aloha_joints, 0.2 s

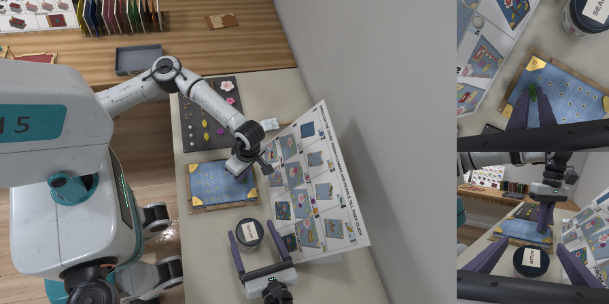R joints 81 76 -88 101 -20 61 -87, 438 -186 96, 7 95 -31, 100 -7 0, 105. L joints 104 8 -97 75 -75 89 2, 490 -2 36, 0 -1 -100, -90 -43 0, 17. Torso joints 206. Base. Camera 284 -343 898, 20 45 -87, 94 -35 3
[1.815, 0.144, -1.693, 1.313, -1.311, 1.546, 0.030, 0.13, 1.409, 1.335, -1.531, 1.764, -0.356, 1.056, -1.519, 0.82, 0.206, 0.000, 0.000, 0.000]

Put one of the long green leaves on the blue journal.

[1.816, 0.143, -1.693, 1.311, -1.309, 1.549, 0.029, 0.25, 1.410, 1.335, -1.531, 1.764, -0.356, 1.056, -1.518, 0.82, 0.206, 0.000, 0.000, 0.000]
